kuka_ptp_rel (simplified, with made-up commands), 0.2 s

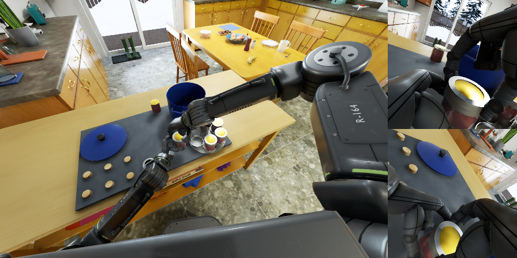R joints 104 26 -121 115 59 -37 56, 452 14 124, -1 -2 -100, 63 78 -3, 48, tips 13 9 105, 20 70 105, 6 71 106, -8 36 47, -18 35 43. L joints 1 24 -43 124 -24 -51 117, 456 15 82, 49 -75 -45, -84 -55 0, 62, tips 12 -2 105, 20 -77 105, 5 -76 105, -8 -34 51, -19 -34 46. Torso joints 720. Base. Camera 128 -9 583, 61 -8 -79, -12 -99 0

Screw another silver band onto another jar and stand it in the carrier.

R: PTP_REL {A1 -2.83, A2 1.41, A3 2.97, A4 -4.76, A5 25.39, A6 0.30, A7 -38.08}
R: GRIP(33.4)
L: PTP_REL {A1 4.84, A2 5.85, A3 -2.14, A4 -1.36, A5 10.02, A6 6.68, A7 -3.09}
L: GRIP(62.5)
L: SET_thumb({thumb_x 0.9, thumb_y -0.6, thumb_z 0.0})
L: SET_ring({ring_x 0.0, ring_y 0.0, ring_z 1.2})
L: SET_little({little_x 0.5, little_y 1.0, little_z 0.6})
